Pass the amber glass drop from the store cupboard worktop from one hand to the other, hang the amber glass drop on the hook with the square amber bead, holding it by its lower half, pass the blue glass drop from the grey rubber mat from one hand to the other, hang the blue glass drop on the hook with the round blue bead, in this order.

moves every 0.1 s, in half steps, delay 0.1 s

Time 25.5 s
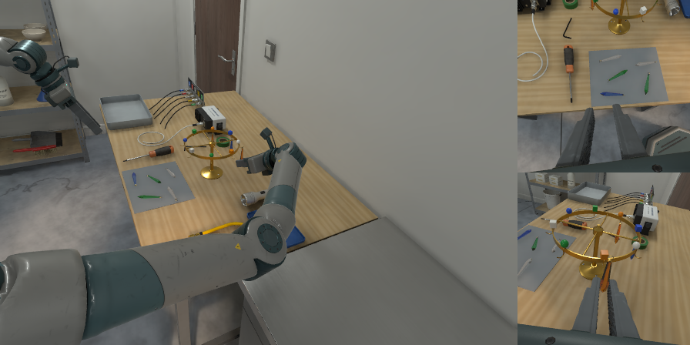C535 R498652474448555566578499562013e508616348 L381631476544588518552492415030e269557445

hold
hold
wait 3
L497498497
R499496499
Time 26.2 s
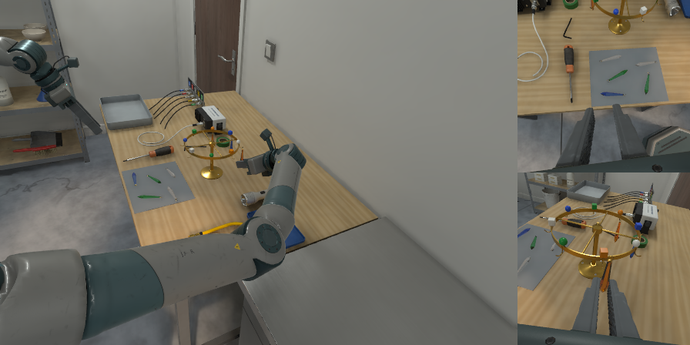C535 R498652474449555566579499562013e508616348 L381631476544588519552492415030e269556445

hold
hold
L499496496
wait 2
R499502499
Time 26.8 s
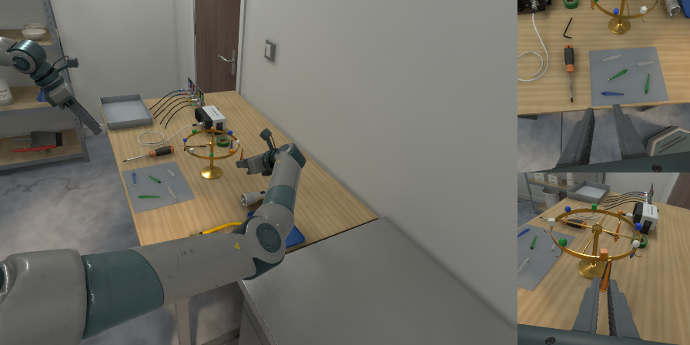C535 R498652475449555566579499562013e508616348 L380631476544588519552492415030e269557444

R497508500500502500500
R493518504
R490528507
R487538509
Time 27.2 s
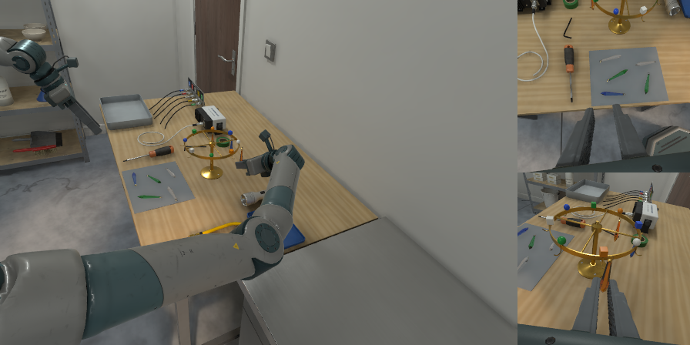C535 R498654476449555566579499561013e507617349 L380631476544588519552492415030e269557444

R485544511
R485542511
R487538509
R493528507501502499500
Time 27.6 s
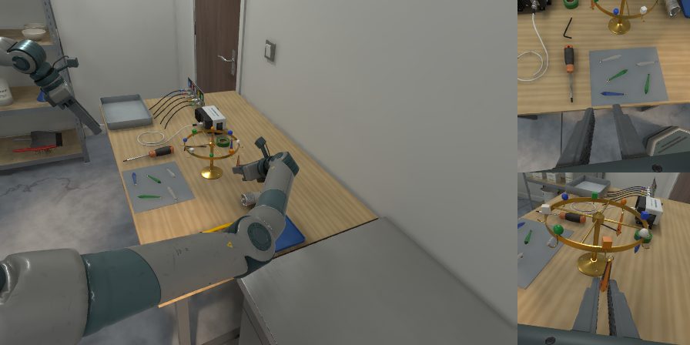C535 R495662478449555566579499561013e503619352 L380631476544588519552492415030e269557444

R493518504
R497508500
R497502497
hold
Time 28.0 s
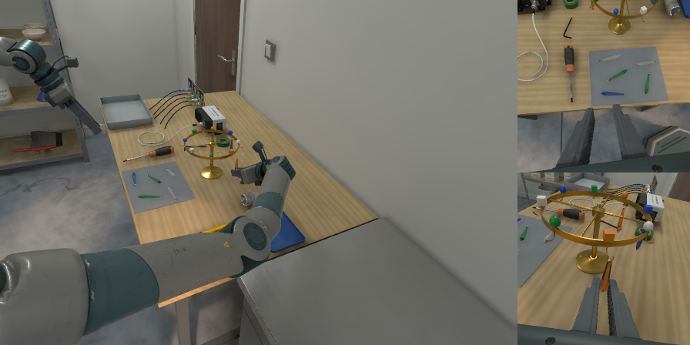C535 R494665479450555567579499561013e501621353 L380631476544588519552492415030e269557444

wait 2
R499500499
R496502501
R491504502
R490506504
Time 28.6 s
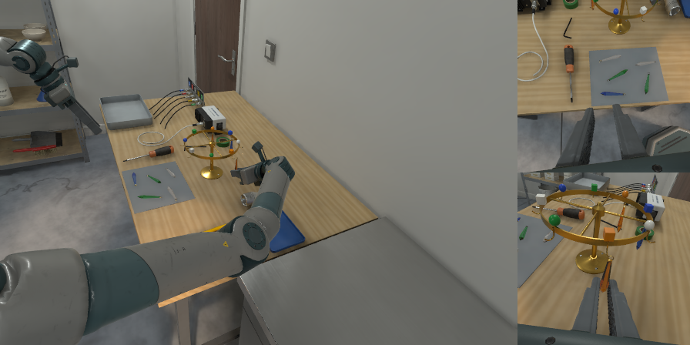C535 R494666479450555567579499561013e501621353 L380631476544588519552492415030e269557444

R490508504
R490506504
R490506504
R490504504
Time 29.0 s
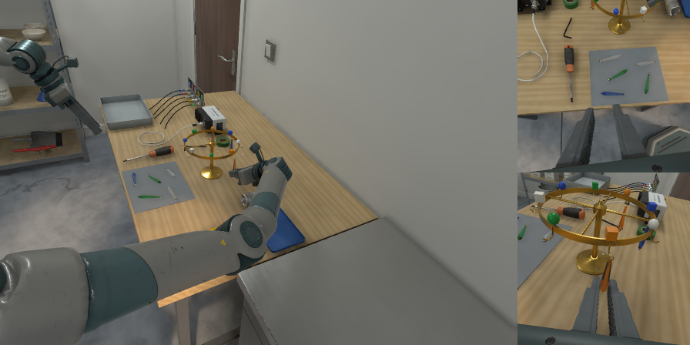C535 R492668481450555567579499561013e499622355 L380631476544588519552492415030e269557444

R493504504
R494502503
hold
hold
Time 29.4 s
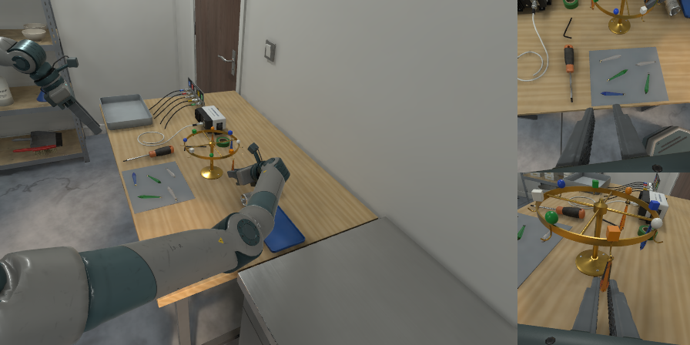C535 R491669482450555567579499561013e498622356 L380631476544588519552492415030e269557444

hold
R499496496500500500517
hold
hold
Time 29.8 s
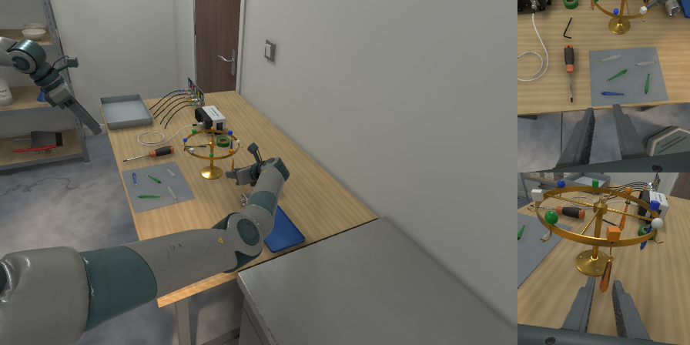C535 R491669482450555567579499561030e498622356 L380631476544588519552492415030e269557444

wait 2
R503494492
R508486485
R517472474
R524454464
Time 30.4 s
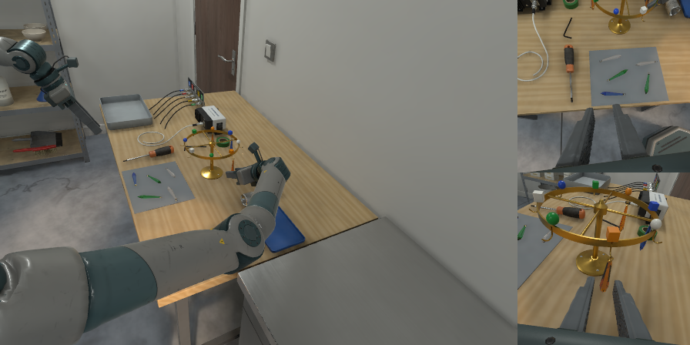C535 R491668481450555567579499561030e499622355 L380631476544588518552492415030e269557444

R529428460
R527406462
R526386463
R523376466
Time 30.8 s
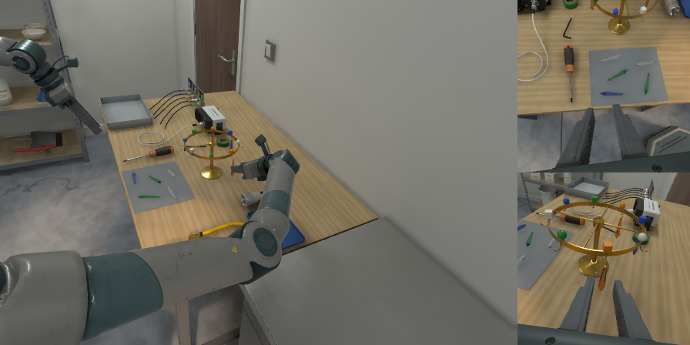C535 R496655475450555567580498560030e506619348 L380631476544588518552492415030e269557444

R524370467
R524370467
R526370466
R524370467
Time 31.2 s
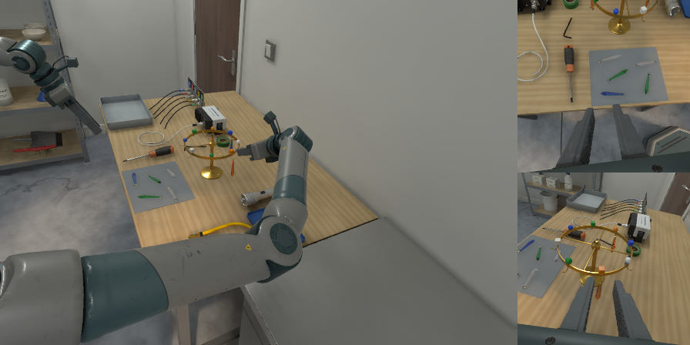C535 R501634470450555567580498560030e514610343 L380631476544588518552492415030e269557444

R516376470
R504394472499500501500
R477434481496502498500
R447478489492504497500
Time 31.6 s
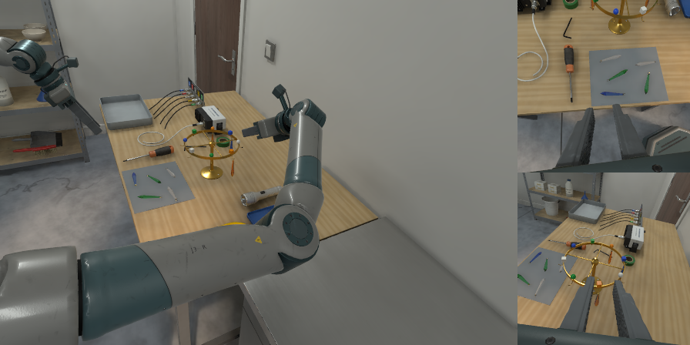C535 R503614465450555567580499560030e519599340 L380631476544588519552492415030e269557444

R418520499490506495500
R398548504489508494500
R388562507489508494500
R384566506489508494500
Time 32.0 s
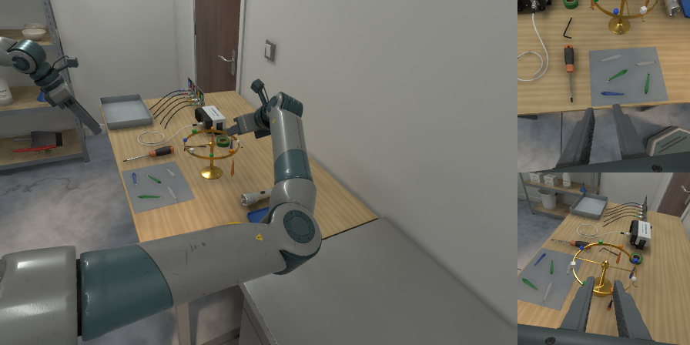C535 R489617466455561565582500557030e520598339 L380631476544588518552492415030e269557444

R384564506487508495500
R385564505486508494500
R384564506488508492500
R386564506488508492500
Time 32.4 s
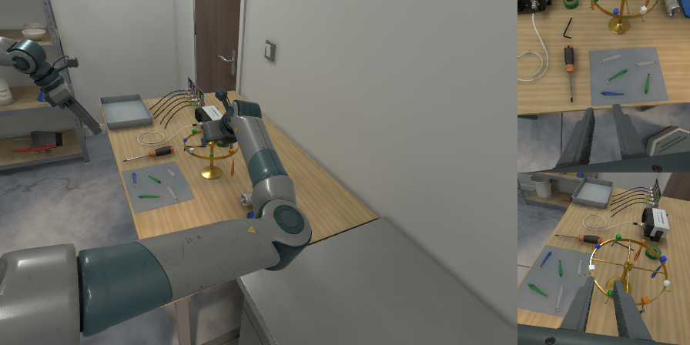C535 R469629467461567562585501553030e517600343 L380631476544588519552492415030e269557445

R384564506489508494500
R385564505487508495500
R385564505486508494500
R386564506488508492500
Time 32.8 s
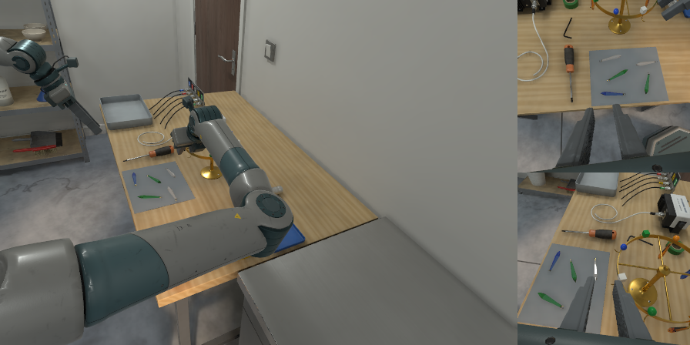C535 R449641469466573559588501548030e510602352 L380631476544588519552492415030e269557445

R385564507488510492500
R385564505488510492500
R385564505488508492500
R386562506488508492500
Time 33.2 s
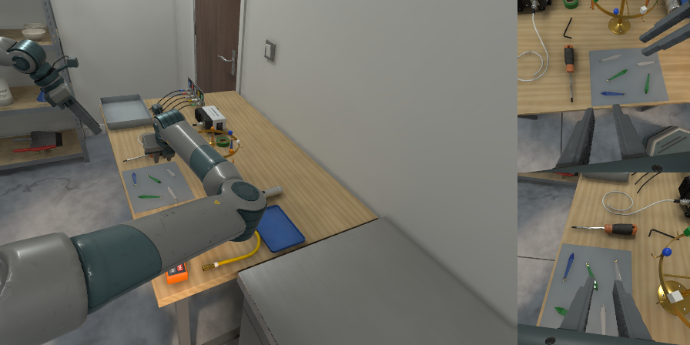C535 R429652470473579555590501543030e499605363 L380631476544588519552492415030e269557445

R391562505489508494500
R396556505489508494500
R418544502490506495500
R442528502494504497500
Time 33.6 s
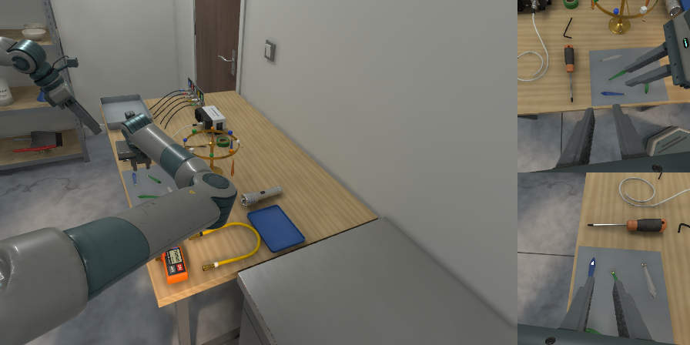C535 R413662472478584550592501540030e484609373 L380631476544588519552492415030e269556445

R470514497
R489506497
hold
hold
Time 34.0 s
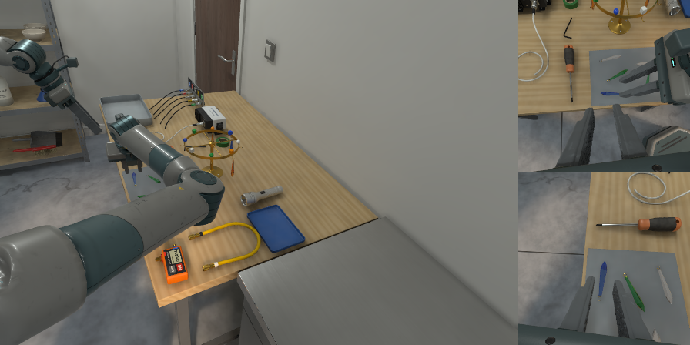C535 R405666472480585548593500538030e477611377 L380631476544588519552492415030e269556445

hold
R497508503
R495520507
R491540514499502499500
R489554521499502499489
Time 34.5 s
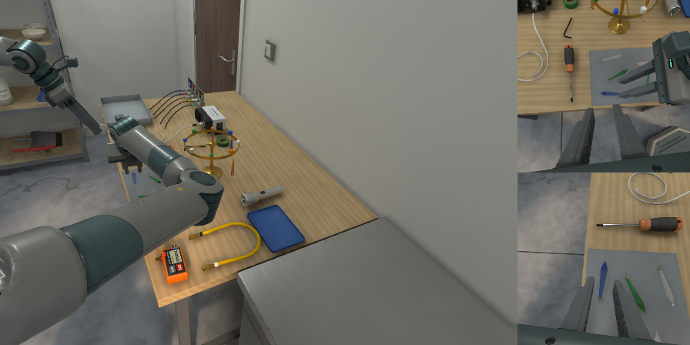C535 R405667472480585549592500538030e476612377 L380631476544588519552492415030e269556445

R488554519
R492546515
R495532507
R497518503
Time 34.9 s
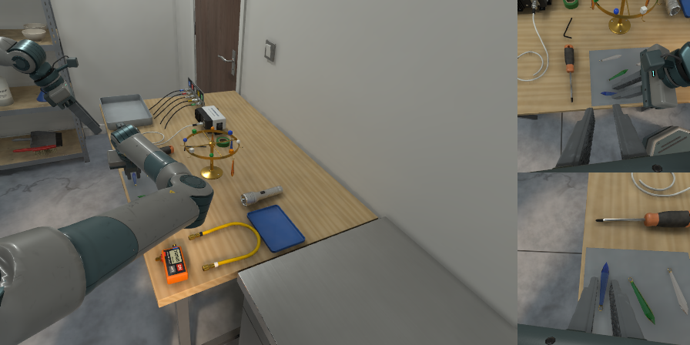C535 R403677476481586548593500537019e470616378 L380631476544588519552492415030e269556445

R500508500
hold
hold
R500498497
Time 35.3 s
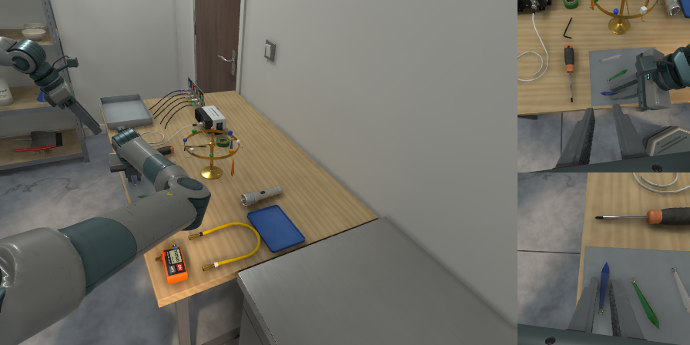C535 R403680477481586548593500537019e469617378 L380631476544588519552492415030e269556445

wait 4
R500500497
hold
hold
R500500497500500500497
hold
hold
R500500497500500500497
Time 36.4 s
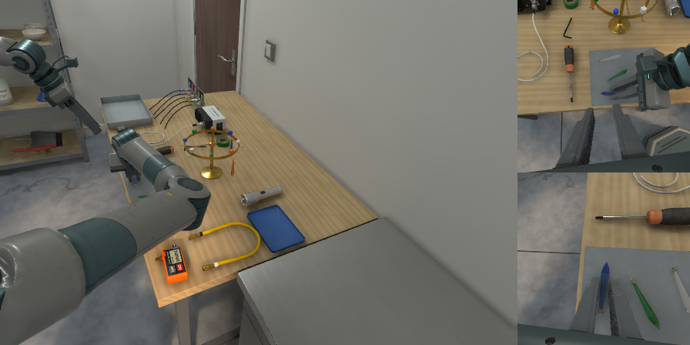C535 R403680477481585548593500537016e469617378 L380631476544588519552492415030e269556445

hold
R500500497500500500497
hold
R500500497500500500497
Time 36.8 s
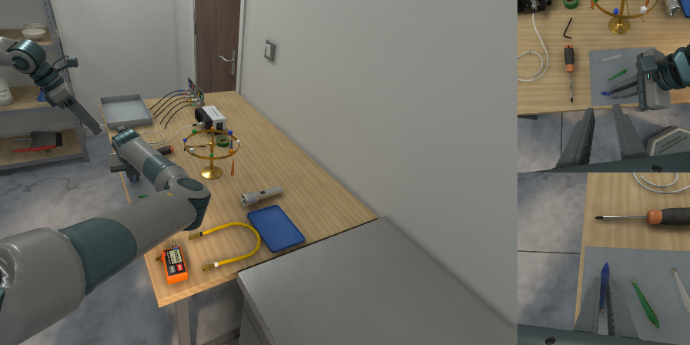C535 R403680477481585548593500537011e469617378 L380631476544588519552492415030e269556445

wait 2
R500498497 L500498497
R502492496 L503500497501502499500
R500480494 L504502496504504496500
R502460493 L509504495506506492500
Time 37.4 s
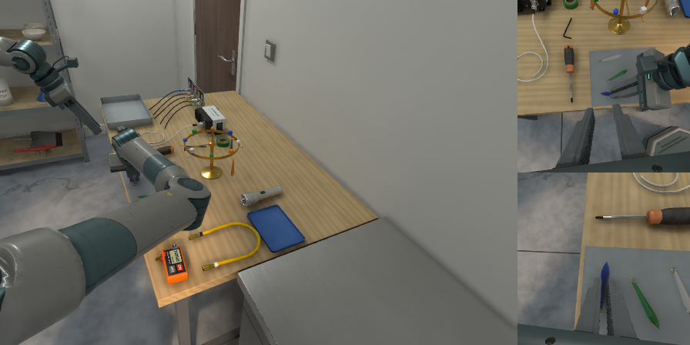C535 R403680477481586548593500537009e469617378 L380631476544588519551492415030e269556445

R503442489500502500500 L512506495510508488500
R505430487499504501500 L514508495513508485500
R506426486494508505500 L517510495515510484500
R508434488488514511500 L519512494515510484500
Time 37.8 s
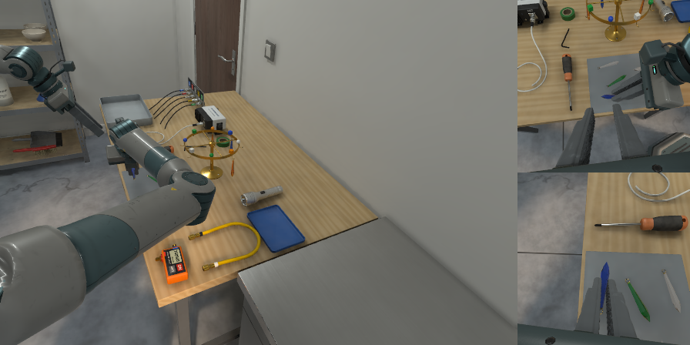C535 R403670476481586548593501536009e472613379 L383633476551583522547494412030e266564444

R510448488484520515500 L519510494515512484500
R512464489479526519500 L519510494515512484500
R510476491478528523500 L517512492515510484500
R510482491478530523500 L516512494515510484500
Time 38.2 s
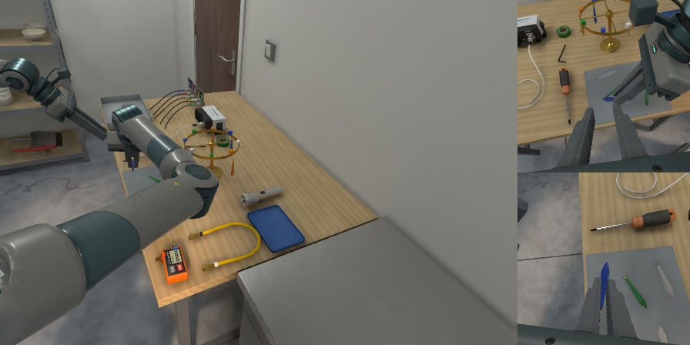C535 R405662474479588543596510526009e473609379 L385635475559577524541497409030e262582442

R510484491475532523500 L516512494515510484500
R510484491475532523500 L517510492515510484500
R509484492475532523500 L517510492516512482500
R509484492475532523500 L517510492516512482500
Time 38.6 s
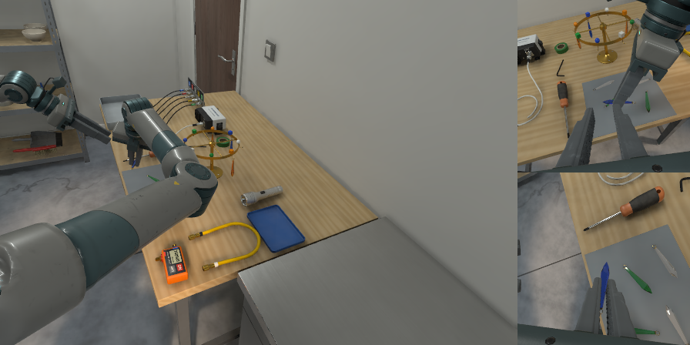C535 R407659473473590533596528502009e472608380 L389638474569567527534502406030e260600437

R510484493476532522500 L517510492515512484500
R510482493478532523500 L517510492515510484500
R510482493478532523500 L517510492515510484500
R510482491476532524500 L517510492515510484500
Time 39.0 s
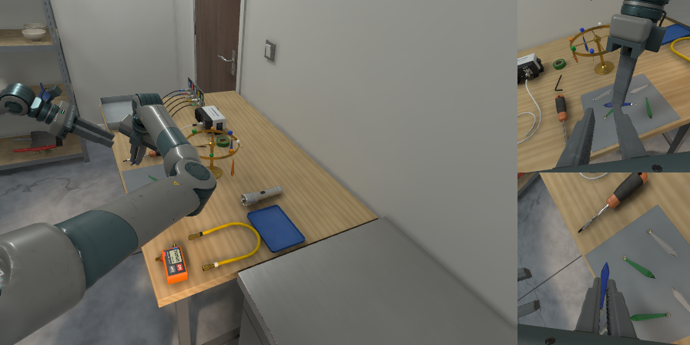C535 R408657473467591527591538482009e471608380 L391639474576559527529507404030e259611431

R510482491475532523500 L516510494515510484500
R509482492475532523500 L517510492515512484500e498526480
R509482495475532523500 L517510492515512484500e495520483
R509482495475532523500 L517508492516512482500e495514486
